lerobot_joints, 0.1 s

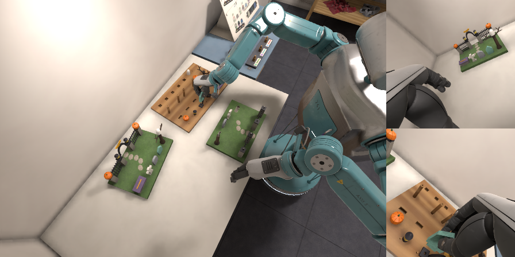R joints 124 21 -118 80 76 -78 100, 655 -183 158, 0 1 -100, 77 -64 0, 4, tips 15 35 124, 21 55 125, 4 55 125. L joints 136 55 -95 106 86 -83 51, 547 256 323, 0 0 -100, -100 0 0, 96, tips 15 12 123, 21 -106 124, 4 -106 125. Torso joints 206. Base. Camera 729 392 941, -2 -45 -89, -100 9 -2
{"right_j1.pos": 124.1, "right_j2.pos": 20.8, "right_j3.pos": -118.5, "right_j4.pos": 80.4, "right_j5.pos": 76.1, "right_j6.pos": -77.8, "right_j7.pos": 100.5, "right_grip.pos": 5, "right_thumb_x.pos": 15.4, "right_thumb_y.pos": 35.3, "right_thumb_z.pos": 123.9, "right_index_x.pos": 20.7, "right_index_y.pos": 54.7, "right_index_z.pos": 125.2, "right_middle_x.pos": 3.7, "right_middle_y.pos": 54.7, "right_middle_z.pos": 125.0, "left_j1.pos": 136.2, "left_j2.pos": 54.5, "left_j3.pos": -95.2, "left_j4.pos": 105.6, "left_j5.pos": 85.8, "left_j6.pos": -82.8, "left_j7.pos": 51.4, "left_grip.pos": 100, "left_thumb_x.pos": 15.2, "left_thumb_y.pos": 12.0, "left_thumb_z.pos": 123.1, "left_index_x.pos": 21.2, "left_index_y.pos": -105.7, "left_index_z.pos": 124.2, "left_middle_x.pos": 4.1, "left_middle_y.pos": -106.2, "left_middle_z.pos": 125.3, "t1.pos": 206.0, "forward.pos": 0.0, "left.pos": 0.0, "turn_left.pos": 0.0}

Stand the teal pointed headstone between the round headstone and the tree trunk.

{"right_j1.pos": 125.0, "right_j2.pos": 15.9, "right_j3.pos": -116.7, "right_j4.pos": 83.6, "right_j5.pos": 77.6, "right_j6.pos": -81.3, "right_j7.pos": 106.2, "right_grip.pos": 0, "right_thumb_x.pos": 16.4, "right_thumb_y.pos": 46.5, "right_thumb_z.pos": 120.4, "right_index_x.pos": 20.2, "right_index_y.pos": 47.5, "right_index_z.pos": 122.5, "right_middle_x.pos": 4.0, "right_middle_y.pos": 50.9, "right_middle_z.pos": 123.2, "left_j1.pos": 135.9, "left_j2.pos": 54.6, "left_j3.pos": -95.3, "left_j4.pos": 105.8, "left_j5.pos": 85.6, "left_j6.pos": -82.6, "left_j7.pos": 51.5, "left_grip.pos": 100, "left_thumb_x.pos": 15.2, "left_thumb_y.pos": 12.0, "left_thumb_z.pos": 123.1, "left_index_x.pos": 21.2, "left_index_y.pos": -105.7, "left_index_z.pos": 124.2, "left_middle_x.pos": 4.1, "left_middle_y.pos": -106.2, "left_middle_z.pos": 125.3, "t1.pos": 207.9, "forward.pos": 0.2, "left.pos": 0.2, "turn_left.pos": 0.0}
